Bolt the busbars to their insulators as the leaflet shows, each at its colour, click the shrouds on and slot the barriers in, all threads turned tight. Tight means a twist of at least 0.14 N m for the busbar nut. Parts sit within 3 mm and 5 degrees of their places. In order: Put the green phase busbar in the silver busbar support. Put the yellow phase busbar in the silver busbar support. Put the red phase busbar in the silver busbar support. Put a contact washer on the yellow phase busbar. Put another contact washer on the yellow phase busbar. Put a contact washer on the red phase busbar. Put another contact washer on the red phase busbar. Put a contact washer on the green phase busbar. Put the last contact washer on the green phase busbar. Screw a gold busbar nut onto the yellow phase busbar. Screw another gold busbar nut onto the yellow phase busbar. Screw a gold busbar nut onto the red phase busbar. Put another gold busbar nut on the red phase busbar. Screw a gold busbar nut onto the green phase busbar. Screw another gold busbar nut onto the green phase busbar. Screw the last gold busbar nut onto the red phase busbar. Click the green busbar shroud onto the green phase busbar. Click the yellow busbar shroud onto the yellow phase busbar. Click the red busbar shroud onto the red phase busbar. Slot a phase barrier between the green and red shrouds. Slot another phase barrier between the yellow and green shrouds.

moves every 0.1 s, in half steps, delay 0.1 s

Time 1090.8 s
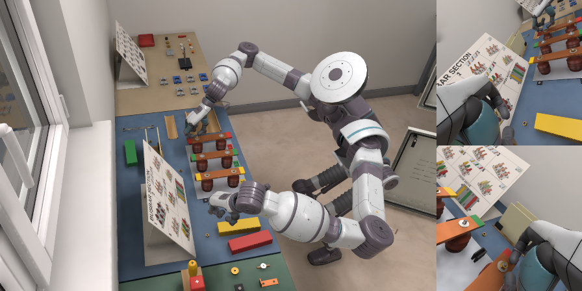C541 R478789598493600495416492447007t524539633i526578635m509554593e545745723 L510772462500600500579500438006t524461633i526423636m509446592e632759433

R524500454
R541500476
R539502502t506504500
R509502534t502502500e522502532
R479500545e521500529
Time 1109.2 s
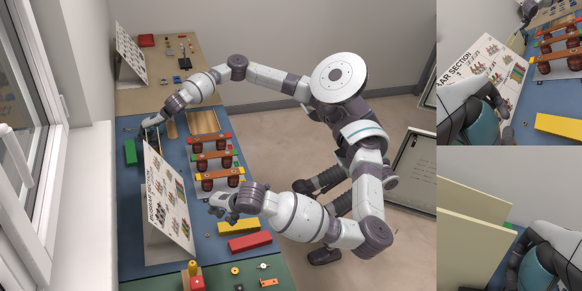C541 R419811612491599486401492507000t524542633i527570635m509554589e532754702 L510772462500600500579500438006t524461633i526423636m509446592e632759433

R500494500m500500496
R500486500m500500496
R500478500
R504466500500498500500m500500496
R512454499500494500500e505478507
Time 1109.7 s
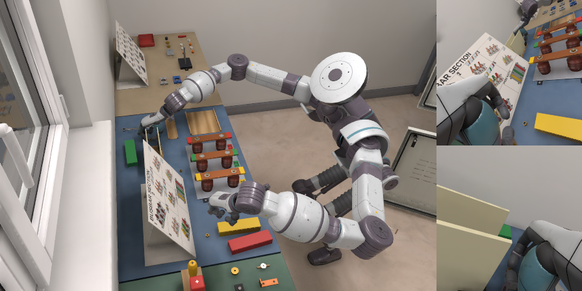C541 R420808612491599486401492507000t524543634i527570636m509554584e532753703 L510772462500600500579500438006t524461633i526423636m509446592e632759433

R521436498500490500500m500500496e511470514
R530416495500486500500e515462519
R536406496501484498500m500501498
R543406495501482498500
R557420494500482500500
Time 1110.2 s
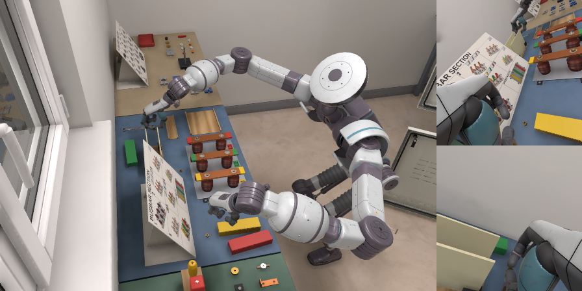C541 R427787612492599486400492496000t524543634i527570636m509555579e535745707 L510772462500600500579500438006t524461633i526423636m509446592e632759433

R575438489498482499500e527476539
R590462488499484497500e530480542
R599480488501484498500e531490545
R603498488501482498500e532500548
R602502485499482497500e531502545
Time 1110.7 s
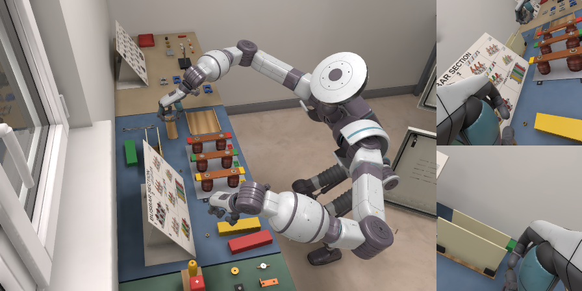C541 R450775609494599485403491480000t524543634i527570636m509555579e542740717 L510772462500600500579500438006t524461633i526423636m509446592e632759433

R602502485499482497500e530504542
R604502486499482497500e526506536
R604502486499482497500e525504531
R604500486499482497500e526502532
R604504486500482496500e524502528
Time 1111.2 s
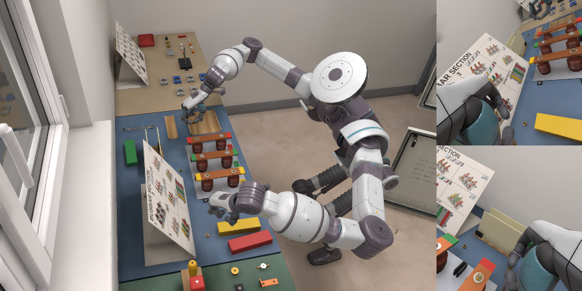C541 R478775605496599484407490464000t524543634i527570636m509555579e550740728 L510772462500600500579500438006t524461633i526423636m509446592e632759433

R602508485500482496500e522504527
R599518488499482497500e521508524
R594530488501484498500e516516522
R575536489501486498500e513512518
R549534492499490497500e507512508
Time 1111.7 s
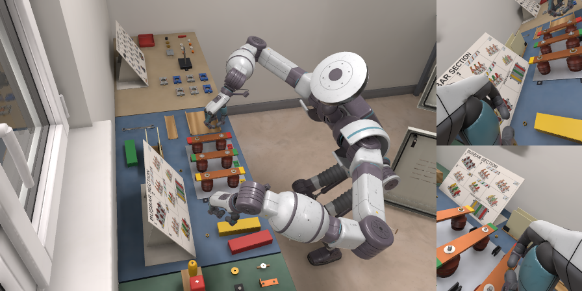C541 R505779602499599484414491450000t524543634i527570636m509555579e556742735 L510772462500600500579500438006t524461633i526423636m509446592e632759433

R527524496e505508507
R512514499499498497500e503504504
Re500502500
hold
hold
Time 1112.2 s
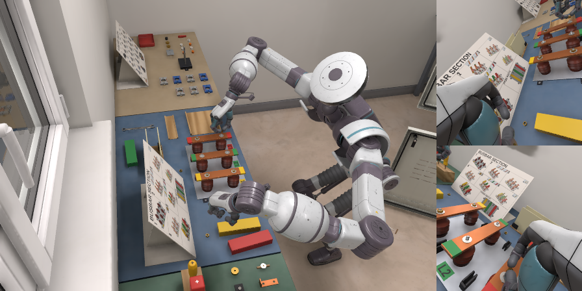C541 R510783601500599484416491447000t524543634i527570636m509555579e558744737 L510772462500600500579500438006t524461633i526423636m509446592e632759433

R500502500
hold
R500502500
R497506501
R495510502
R497512501
